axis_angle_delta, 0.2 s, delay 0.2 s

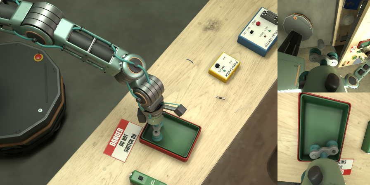R 650 -638 922, 12 -21 -97, -21 -96 19, 40. L 471 -20 1195, -12 -36 -92, 49 -83 27, 40. Camera 529 -1222 2211, 5 49 -87, 99 -13 -1

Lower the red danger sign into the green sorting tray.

right position: -2.6 0.6 5.2; rotation: -0.06 0.71 0.70 10.2
left position: 0.0 0.1 0.0; rotation: -0.60 -0.78 0.20 0.1
